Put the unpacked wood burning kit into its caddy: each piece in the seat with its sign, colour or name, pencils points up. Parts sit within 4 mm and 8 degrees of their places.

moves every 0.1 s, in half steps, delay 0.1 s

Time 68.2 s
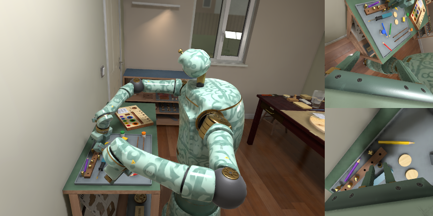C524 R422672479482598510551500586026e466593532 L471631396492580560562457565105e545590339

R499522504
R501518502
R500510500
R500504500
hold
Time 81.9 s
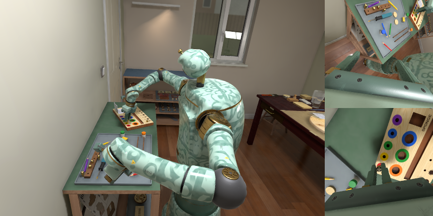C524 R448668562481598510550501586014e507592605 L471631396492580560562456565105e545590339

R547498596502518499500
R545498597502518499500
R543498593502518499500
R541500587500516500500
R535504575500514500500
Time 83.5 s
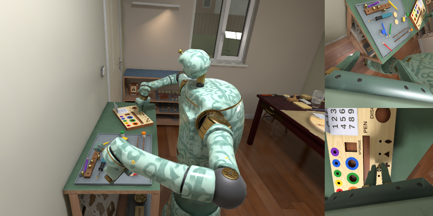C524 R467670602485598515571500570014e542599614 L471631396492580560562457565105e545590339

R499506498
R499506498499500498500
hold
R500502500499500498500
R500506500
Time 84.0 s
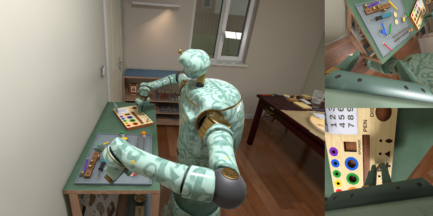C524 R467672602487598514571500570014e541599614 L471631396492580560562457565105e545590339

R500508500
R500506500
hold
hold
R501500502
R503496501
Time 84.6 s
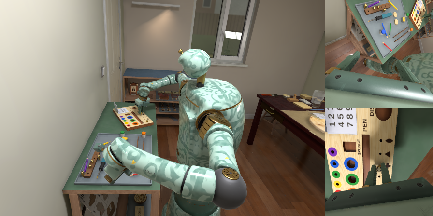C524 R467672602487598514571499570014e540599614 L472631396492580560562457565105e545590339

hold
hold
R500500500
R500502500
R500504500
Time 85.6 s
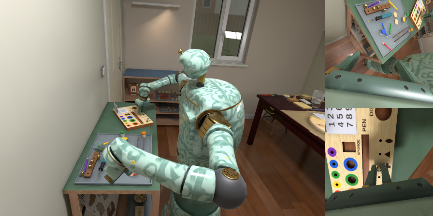C524 R467673602487598514571499570014e540599614 L471631396492580560562457565105e545590339

R500484500
R500486500
R502492499
hold
R500498500
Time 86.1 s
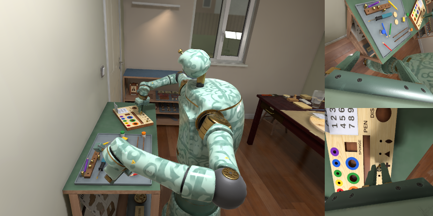C524 R467670602487598514571499570014e541599614 L471631396492580560562457565105e545590339

hold
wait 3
R501504502501500502500
R501510502
R503510501
R502508499
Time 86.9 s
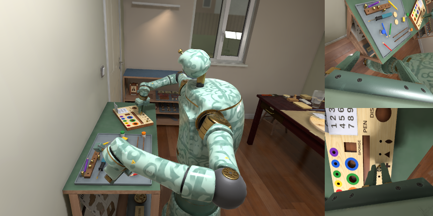C524 R467672602486598514571500570014e541599614 L471631396492580560562457565105e545590339

R500508500
R500506500
hold
hold
R500500500
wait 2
R502504499
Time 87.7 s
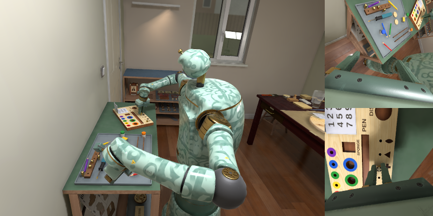C524 R467673602486598514571500570014e540599614 L471631396492580560562457565105e545590339

R502510499
R500514500
R500514500500500500508
hold
hold
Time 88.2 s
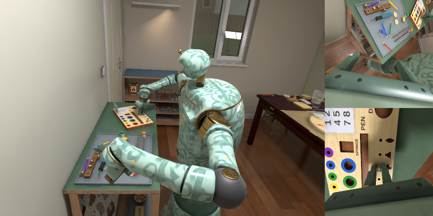C524 R467676602486598514571500570022e539598614 L471631396492580560562457565105e545590339

hold
hold
hold
hold
R500490500
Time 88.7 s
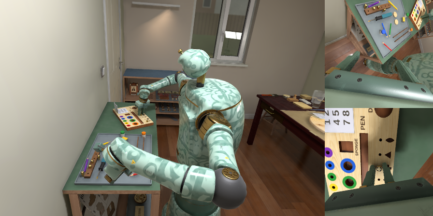C524 R467676602486598514571500570022e539598614 L471631396492580560562457565105e545590339

R501478496
R493472475500496500500
R484470448500494500503
R475480424500492500500
R469490407500490500500
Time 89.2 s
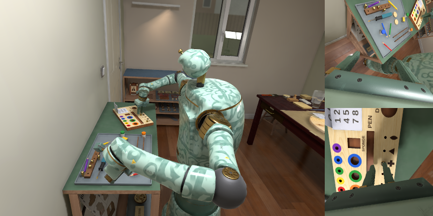C524 R465671596486598514569500572025e537598614 L472631396492580560562457565105e545590339

R469494401500488500500e421486486
R468494399500488500500e414476479
R468494399498490501500
R467496399498490501500
R468496399498488501500
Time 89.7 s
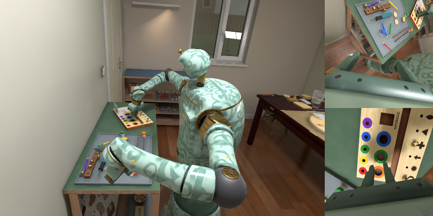C524 R456669569484598513562500579025e515593609 L471631396492580560562457565105e545590339

R468496399500488500500
R468494399500488500500
R468494399498488501500
R469496401498490501500
R467496401498490501500
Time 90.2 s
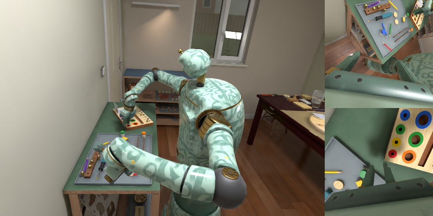C524 R447668541483598511553499585025e491590593 L471631396492580560562457565105e545590339

R469494401498488501500
R468494399499488503500
R468494399499488503500
R469496401500488500500
R467496401500490500500
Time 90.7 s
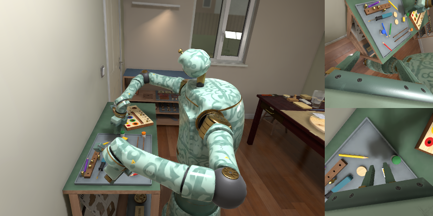C524 R437667511482598509543500590025e472591566 L471631396492580560562457565105e545590339

R467494401498490501500
R467494401499488503500
R467494401499488503500
R468498403499488503500
R470504409501490502500
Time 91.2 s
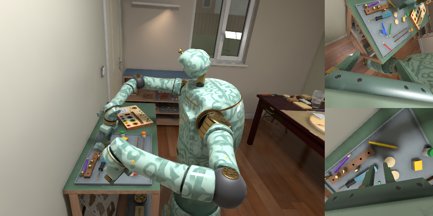C524 R428666486481598507534500594025e467592545 L471631396492580560562457565105e545590339

R477512428500492500500
R481520447498492501500
R488522472
R495518491499498503500
R497510499
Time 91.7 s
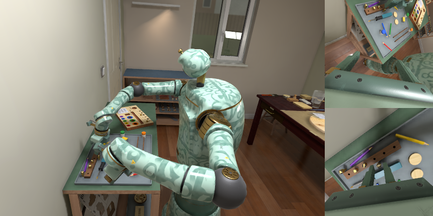C524 R423670468481598506527500596025e467597525 L471631396492580560562457565105e545590339

hold
hold
hold
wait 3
R501506502
R501514502
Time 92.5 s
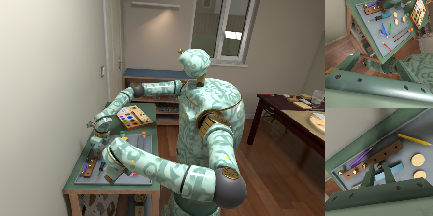C524 R422672468480598505527500596025e467598525 L471631396492580560562457565105e545590339

R503520501
R503520501
R501516502
R500510500
R500506500
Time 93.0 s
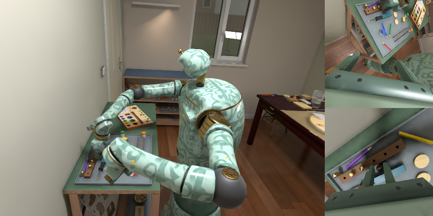C524 R422677468480598505527500596025e468601524 L471631396492580560562457565105e545590339

hold
R503498501500498500500
R503498501500498500487
hold
hold
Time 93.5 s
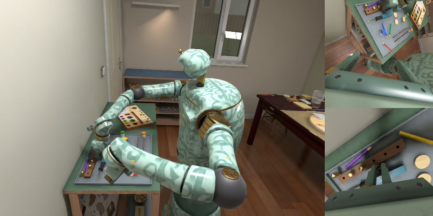C524 R423677468480598505526500597014e468601525 L471631396492580560562457565105e545590339

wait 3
R500492500
R500482500
R501472502
R503466508500502500500
R509468533500506500500
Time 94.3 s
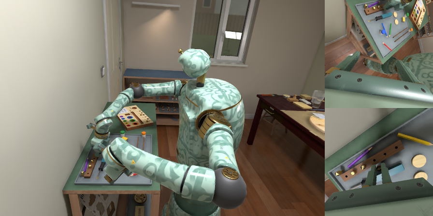C524 R422673468480598505526500596014e467599525 L471631396492580560562457565105e545590339

R514476563500510500500
R519486589500514500500
R523492600500516500500
R526496603502516499500
R525496606501514497500
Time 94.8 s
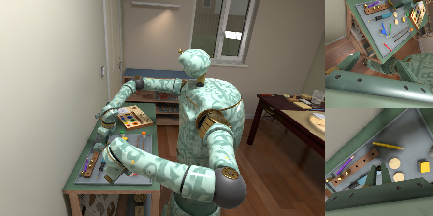C524 R427668488480598507537501593014e467593544 L471631396492580560562456565105e545590339

R525496606499514498500
R525496606500516500500
R525498606502516499500
R525498606501516497500e541502585
R525496606500516500500
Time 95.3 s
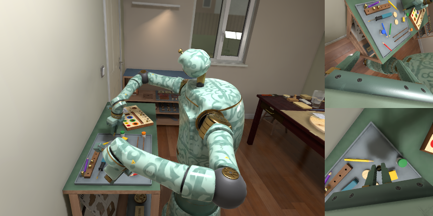C524 R434667517481598510550501587014e474589570 L471631396492580560562456565105e545590339

R525496606500516500500
R524496604502514499500
R526498603502514499500
R524496604502516499500
R524496604501516497500
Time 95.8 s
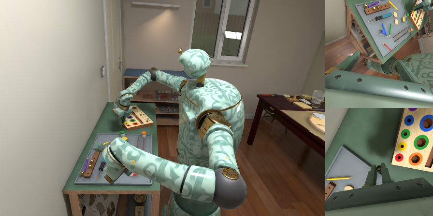C524 R441666549483598513563500578014e493590595 L471631396492580560562456565105e545590339

R523496602500516500500
R524496604500516500500
R524496604502516499500
R524496604502516499500
R524496604502514499500
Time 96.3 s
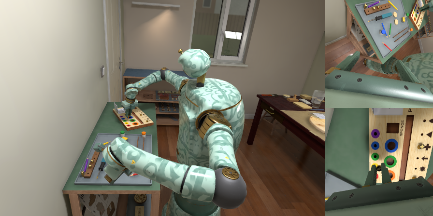C524 R448665577486598515574500567014e513592608 L471631396492580560562456565105e545590339

R523496602502514499500
R523496602500516500500
R523496602500516500500
R525500599502514499500
R523506594502514499500
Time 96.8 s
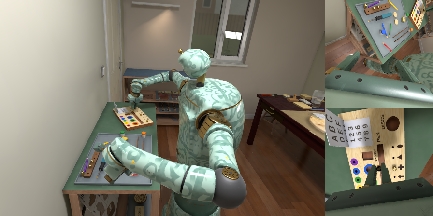C524 R454665603488598516582501558014e527595613 L471631396492580560562457565105e545590339

R518514576502512499500
R513522555503510501500
R506522530501506502500
R502518512500504500500
R501510504
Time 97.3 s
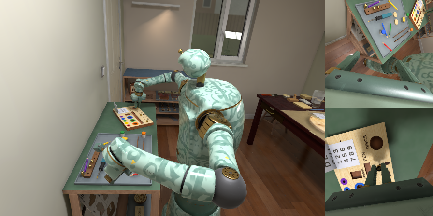C524 R458670619489598518587501550014e533597614 L471631396492580560562457565105e545590339

hold
hold
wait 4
R501502497499500498500
R501506497
R501508497499500498500
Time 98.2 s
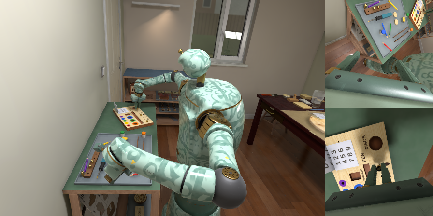C524 R458671619490598518587500550014e532597614 L471631396492580560562457565105e545590339

R499506498
R500506500
R502506499
R502504499
hold
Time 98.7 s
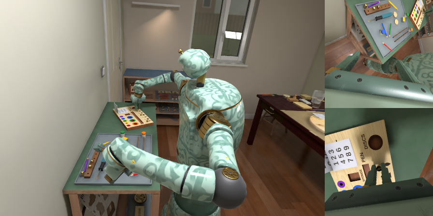C524 R458672618491598518587499549014e531597613 L471631396492580560562457565105e545590339

hold
hold
R500506500
R500512500
R502514499
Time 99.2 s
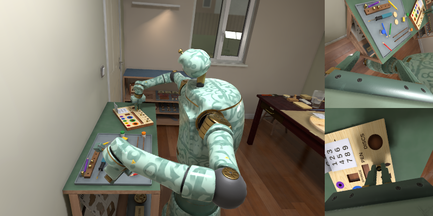C524 R458674618491598518587499550014e530597613 L471631396492580560562457565105e545590339

R502512499500500500508
R500506500
R500502500
hold
hold
